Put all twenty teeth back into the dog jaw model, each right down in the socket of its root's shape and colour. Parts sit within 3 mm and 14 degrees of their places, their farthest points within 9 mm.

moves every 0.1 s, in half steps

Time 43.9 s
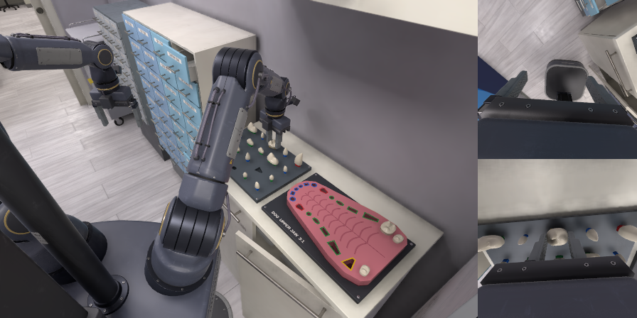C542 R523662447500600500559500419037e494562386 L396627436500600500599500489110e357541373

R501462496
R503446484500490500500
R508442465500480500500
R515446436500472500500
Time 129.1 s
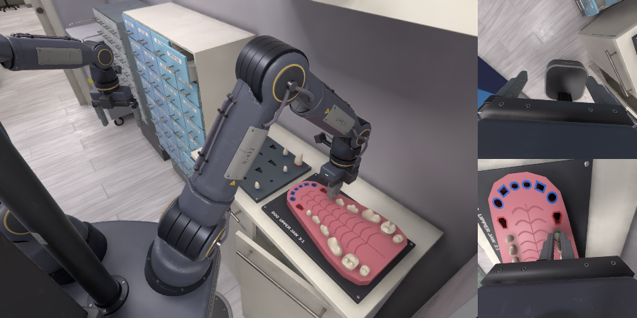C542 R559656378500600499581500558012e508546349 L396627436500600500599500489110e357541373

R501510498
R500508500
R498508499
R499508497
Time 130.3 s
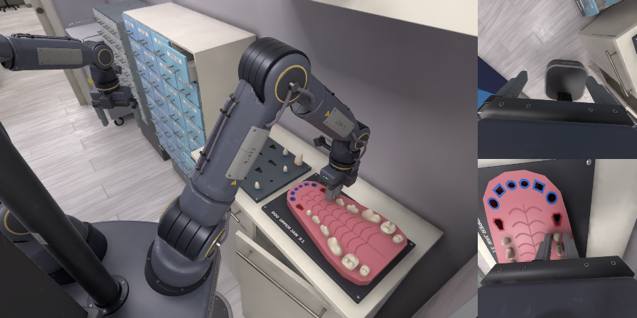C542 R560659379500600500581500559022e509547350 L396627436500600500599500489110e357541373

hold
hold
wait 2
R498480499
R497464503
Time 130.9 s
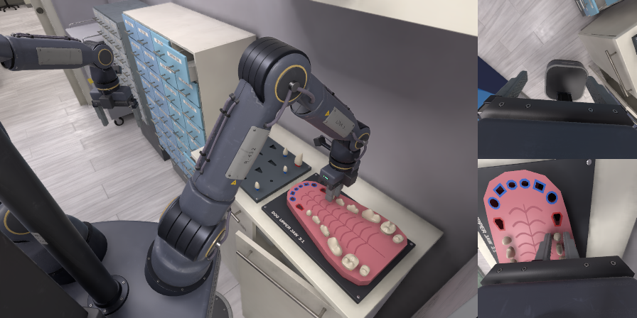C542 R560658379500600500581500559022e508547350 L396627436500600500599500489110e357541373

R489452520
R480454542500502500513e478490501
R468458569
R460472586500500500500
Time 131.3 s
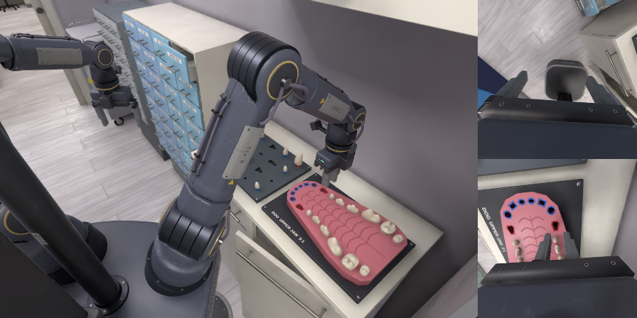C542 R556648387500600500581500558029e504544349 L396627436500600500599500489110e357541373

R457486597
R455496601
R457508597
R458518593
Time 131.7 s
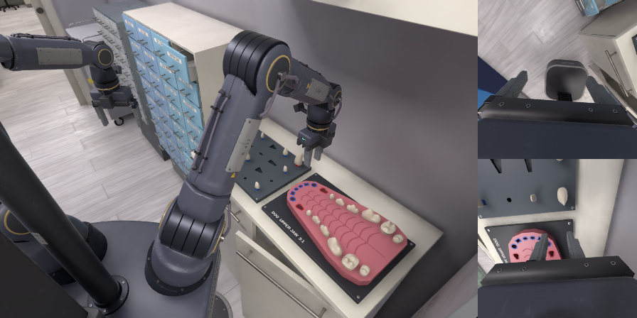C542 R547647408500600499581500558035e502547359 L396627436500600500599500489110e357541373

R465532579
R475540557502500501500
R485546531
R494546513
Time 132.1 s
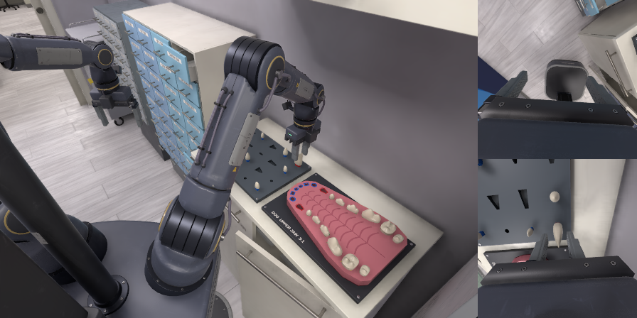C542 R542655421500600500581500558035e502552369 L396627436500600500599500489110e357541373

R498536499
R499524497
R499510497
hold
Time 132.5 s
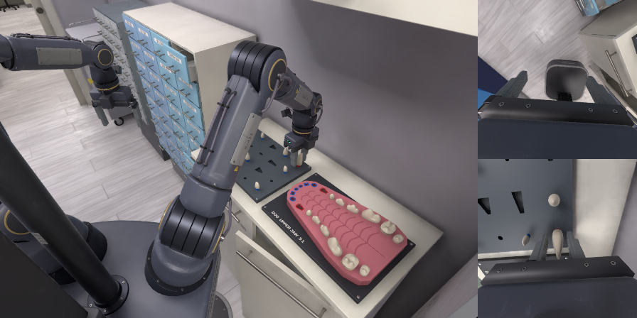C542 R542661421500600500581500558035e503555372 L396627436500600500599500489110e357541373

R498498499
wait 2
R501498498
R501500498500500500465
hold
R498498499
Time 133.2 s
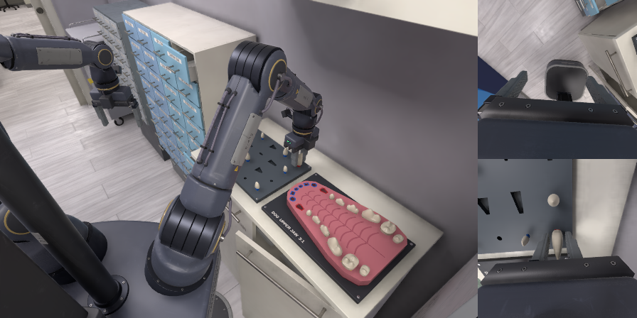C542 R542662421500600500581500558022e503555372 L396627436500600500599500489110e357541373

hold
hold
hold
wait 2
R501482498
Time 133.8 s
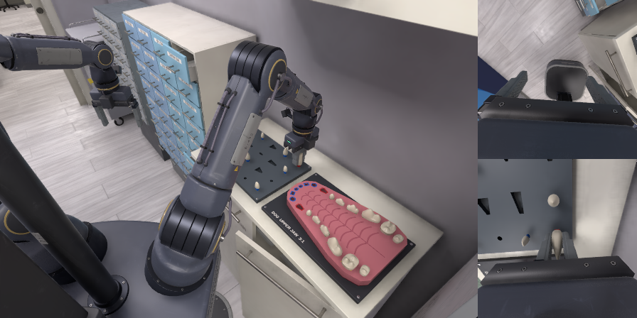C542 R542661421500600500581500558018e503555372 L396627436500600500599500489110e357541373

R501462496
R503444484e487476477
R509436467
R520438441
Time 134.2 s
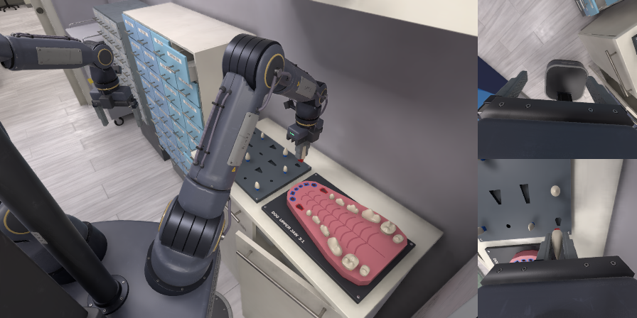C542 R544650417500600500581500558018e501550367 L396627436500600500599500489110e357541373

R530448417
R536462400
R537478396
R534496404
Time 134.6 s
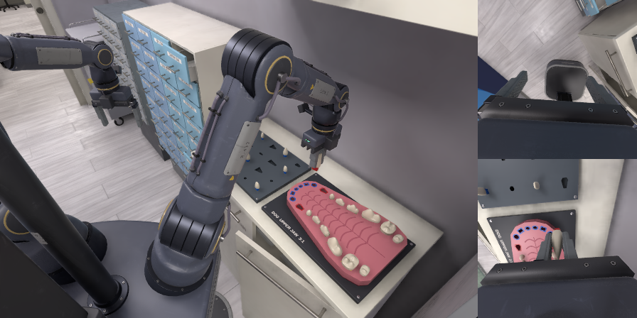C542 R551644397500600500581500558018e502544352 L396627436500600500599500489110e357541373

R530512417
R522526440
R513536462
R504532482
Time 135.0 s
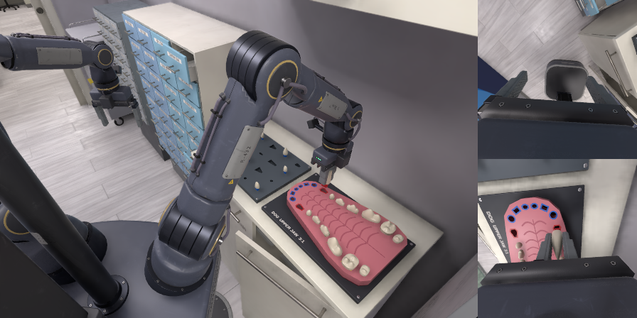C542 R555650386500600500581500558018e504544348 L396627436500600500599500489110e357541373

R500524494
R499510497
hold
R498498499
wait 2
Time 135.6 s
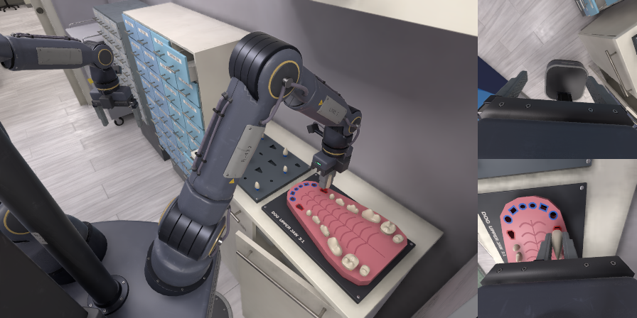C542 R555652386500600500581500558018e505545350 L396627436500600500599500489110e357541373

hold
R498500499
R499504497
R499508497
R499508497
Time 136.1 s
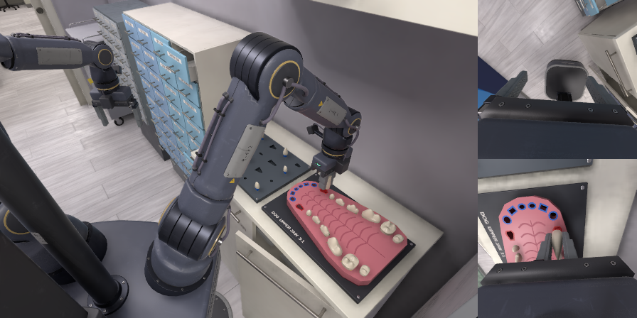C542 R555654386500600500581500558018e506545350 L396627436500600500599500489110e357541373

R498508499
R498508499
R498510499
R498510499
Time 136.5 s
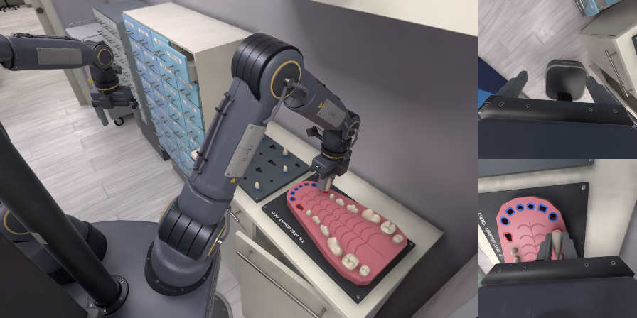C542 R555656386500600500581500558018e506546351 L396627436500600500599500489110e357541373

R498510499
R498508499
R498510499
R498510499
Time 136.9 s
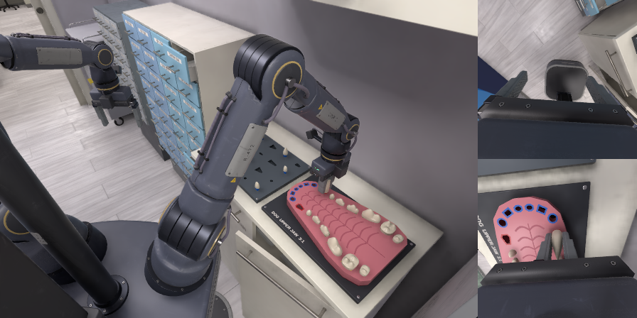C542 R555658386500600500581500558018e507547353 L396627436500600500599500489110e357541373

R498510499
R498510499
R498510499
R498514499
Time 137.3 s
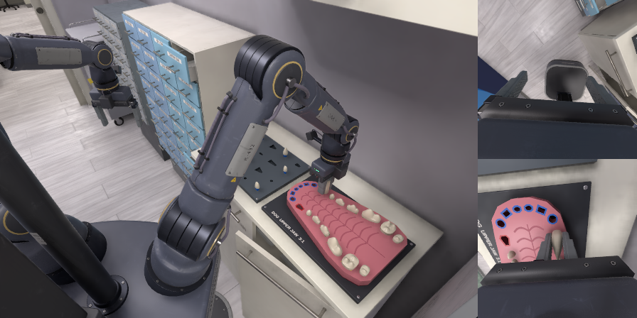C542 R555658386500600500581500558018e507547353 L396627436500600500599500489110e357541373

hold
R498510499
R498506499500500500510
R498500499
R498498499
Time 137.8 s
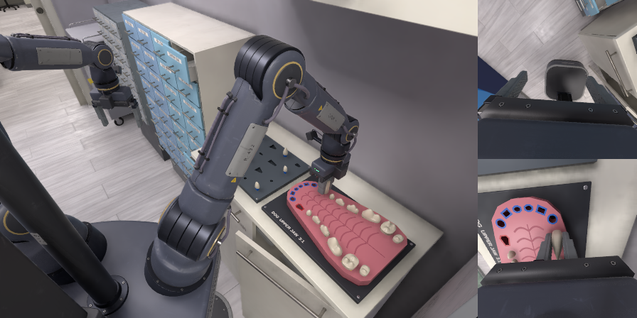C542 R555658386500600500581500558018e507547353 L396627436500600500599500489110e358541373

hold
hold
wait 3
R499498497
hold
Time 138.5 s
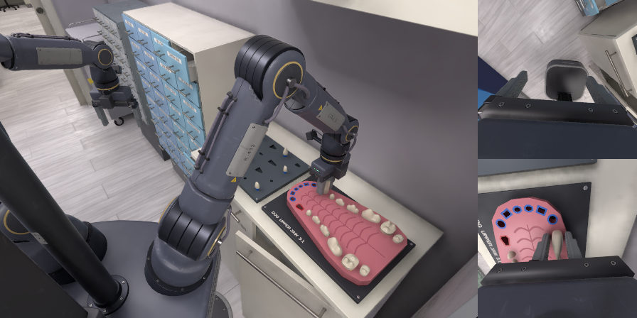C542 R555658386500600500581500558028e507547353 L396627436500600500599500489110e357541373

hold
R499482497
R496462501
R486442510
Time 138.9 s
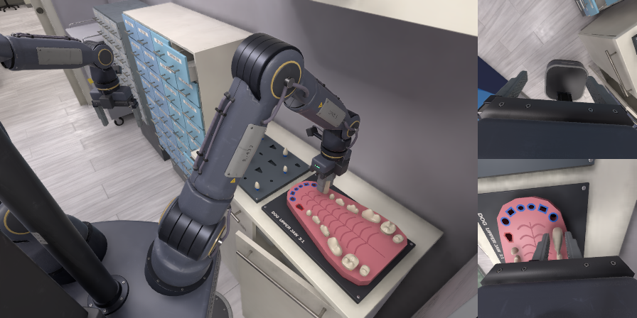C542 R555654386500600500581500558028e506546351 L396627436500600500599500489110e357541373

R471432524500500500506
R450436542
R431446559
R421462571
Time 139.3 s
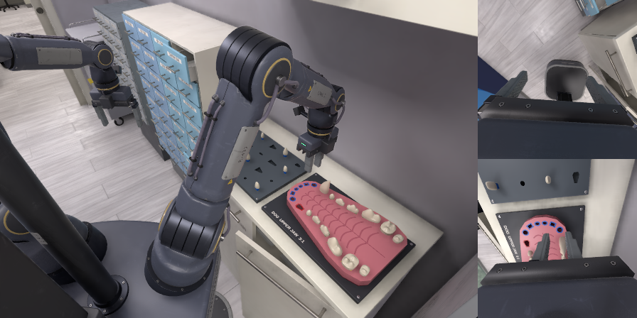C542 R544642396500600500581500559032e501542346 L396627436500600500599500489110e357541373

R416476575
R413486576e476498528
R414492574
R418498574
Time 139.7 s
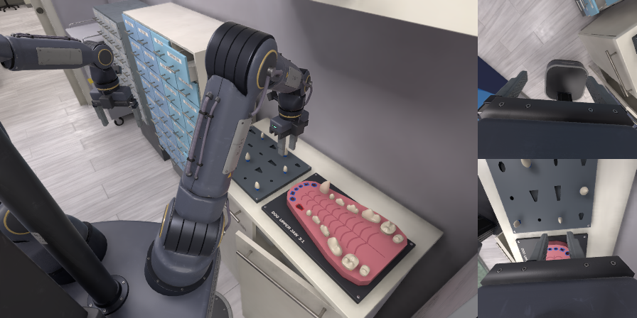C542 R527639412500600499581500558034e496541350 L396627436500600500599500489110e357541373

R418504576
R416508575
R413510576
R414514572
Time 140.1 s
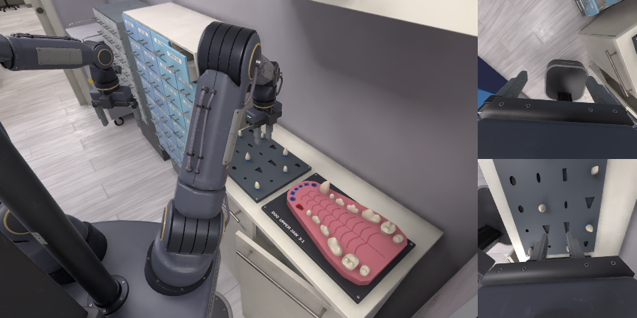C542 R509641428500600499581501558034e491543361 L396627436500600500599500489110e357541373

R416518573
R419522572
R418526574
R421530571
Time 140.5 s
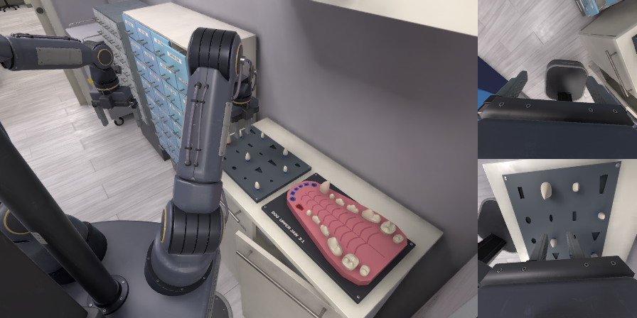C542 R493646443500600499581501558034e484549374 L396627436500600500599500489110e357541373

R427534566e454538561
R439536555
R452540543
R471542524
